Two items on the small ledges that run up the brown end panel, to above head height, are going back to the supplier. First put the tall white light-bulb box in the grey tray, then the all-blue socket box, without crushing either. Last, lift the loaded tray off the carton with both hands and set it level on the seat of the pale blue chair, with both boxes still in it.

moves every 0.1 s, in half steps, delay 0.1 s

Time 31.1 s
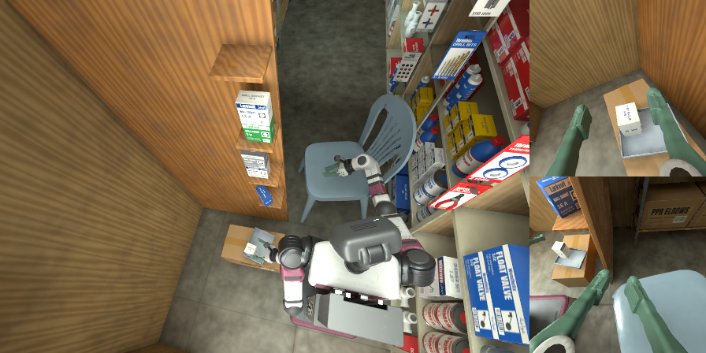C562 R547789403426566514538523589022e602763338 L447844317419545536541500591081e498786248

R500462500e500460500 L500462500e500460500
R500462500e500460500 L500462500e500460500
R500462498e500460500 L500460500e500460500
R500458498e500460500 L500458500e500458500
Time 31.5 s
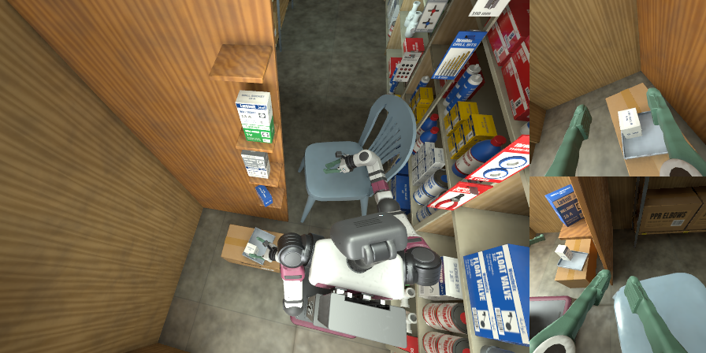C562 R547781403426566514538523589022e602754338 L447835317419546536541500591081e498777248

R500458500e500458500 L500458500e500458500
R500458500e500458500 L500458500e500458500
R500456500e500458500 L500458500e500458500
R500456500e500458500 L500456500e500458500
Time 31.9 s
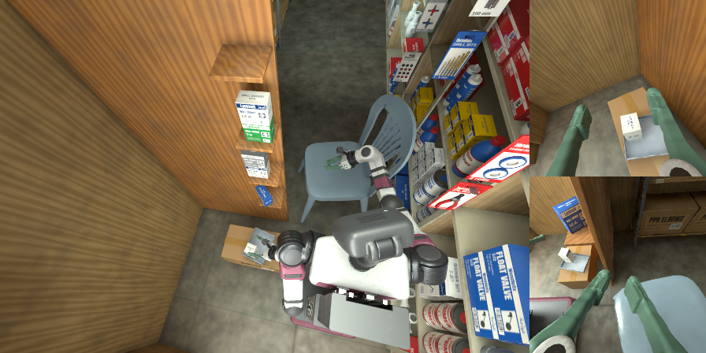C562 R547773403426566514538523589022e602747338 L447827317419546536541500591081e498770248

R500460500e500458500 L500460500e500460500
R500462500e500460500 L500462500e500460500
R500460500e500460500 L500460500e500460500
R500458500e500460500 L500458500e500460500
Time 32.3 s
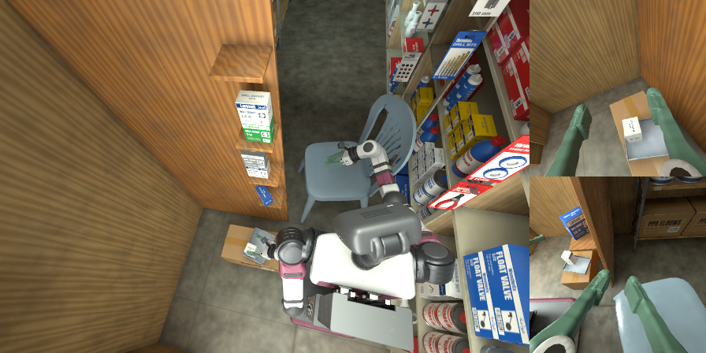C562 R547762403426566514538523589022e602736338 L447817317419546536541500591081e498759248

R500460500e500460500 L500460500e500460500
R500460500e500460500 L500460500e500460500
R500460500e500460500 L500460500e500460500
R500460500e500460500 L500460500e500460500
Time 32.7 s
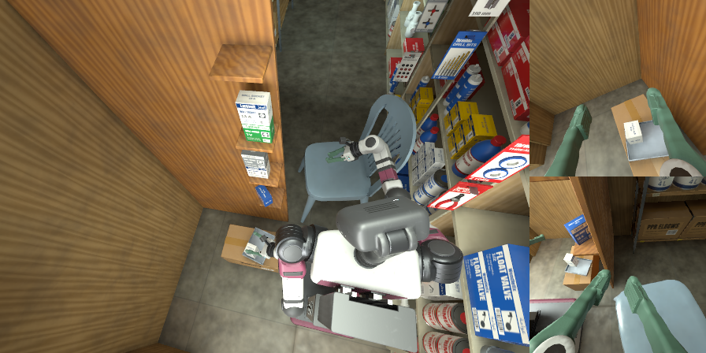C562 R547755403426566515538523589022e602729338 L447809317419546536541500591081e498752248

R500460500e500460500 L500460500e500460500
R500460500e500460500 L500462500e500460500
R500462500e500460500 L500462500e500460502
R500468500e500462498 L500466500e499462504
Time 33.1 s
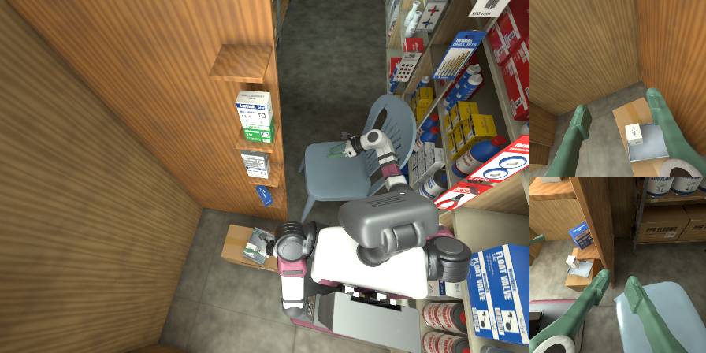C562 R547745403426566515538523589022e602718338 L447800317419546536541500591081e498741248

R500474498e500466498 L500474500e497466504
R500480500e500476498 L500480500e498476502
R500486500e500486500 L500486500e500486500
hold
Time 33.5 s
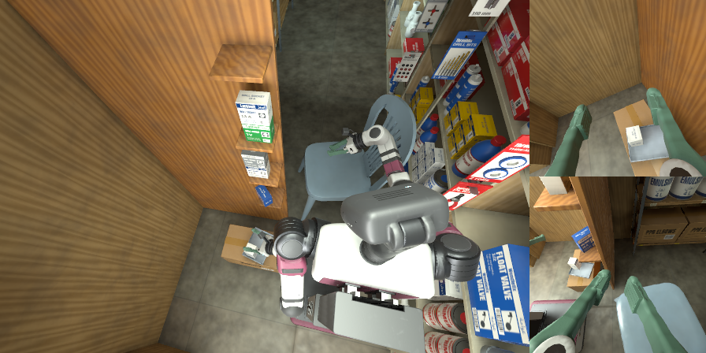C562 R547740403426566514538523589022e602713338 L447795317419545536541500591081e497736249

hold
L497496510498504498494
L495494525498508496500
L494492547497516490500
